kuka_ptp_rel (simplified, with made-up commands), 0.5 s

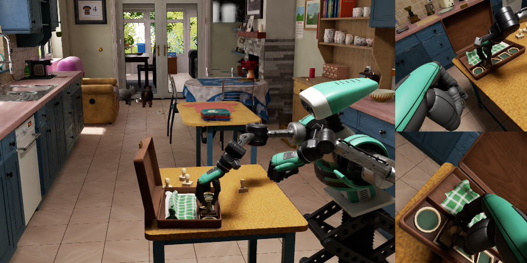R joints 111 -2 -88 65 58 -79 70, 645 125 63, 0 1 -100, 100 -1 0, 13, tips 15 30 124, 24 57 125, 7 58 125, -10 43 56, -22 42 51. L joints 112 101 -67 114 121 -70 5, 450 345 222, 2 -39 -92, -94 29 -15, 0, tips 21 -44 80, 17 -47 124, 6 -44 74, -10 -40 66, -22 -39 60. Torso joints 121. Base. Camera 881 1632 714, -13 -96 -24, -99 13 0

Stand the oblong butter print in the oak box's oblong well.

R: GRIP(25.5)
R: SET_thumb({thumb_x 0.0, thumb_y -13.8, thumb_z 2.1})
R: SET_index({index_x 1.1, index_y 13.0, index_z 1.1})
R: SET_middle({middle_x 0.0, middle_y 11.9, middle_z 1.2})
R: SET_ring({ring_x 0.1, ring_y -0.1, ring_z 1.6})
R: SET_little({little_x -0.2, little_y 0.0, little_z 1.0})
